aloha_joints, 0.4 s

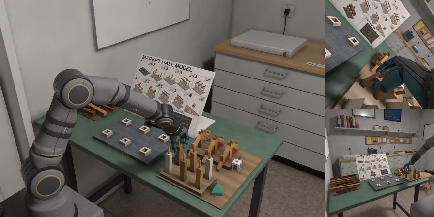R joints 20 19 -2 107 37 23 -52, 526 -130 98, 0 0 -100, 100 0 0, 27, tips 12 19 105, 18 59 105, 3 59 105. Torso joints 507. Base. Camera -295 -701 803, 69 54 -48, 62 -79 0
[0.344, 0.338, -0.038, 1.872, 0.650, 0.395, -0.914, 0.33, 0.012, 0.019, 0.105, 0.018, 0.059, 0.105, 0.003, 0.059, 0.105, 0.507, 0.000, 0.000, 0.000]

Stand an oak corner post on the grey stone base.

[0.351, 0.347, -0.031, 1.873, 0.660, 0.385, -0.928, 0.25, 0.012, 0.026, 0.105, 0.018, 0.055, 0.105, 0.003, 0.055, 0.105, 0.507, 0.000, 0.000, 0.001]
